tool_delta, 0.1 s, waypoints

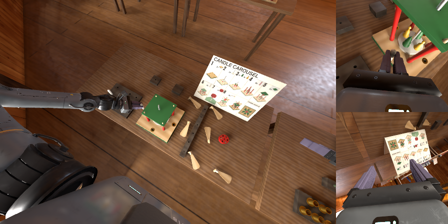R 590 471 37, -12 71 70, -91 -35 20, 94. L -180 666 303, 74 64 21, 27 0 -96, 13. Base. Head 30 69. Camera 772, 0 93 36, 100 0 0

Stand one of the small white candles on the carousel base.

R500501500499501500500 L502506528498500502496 B500500500
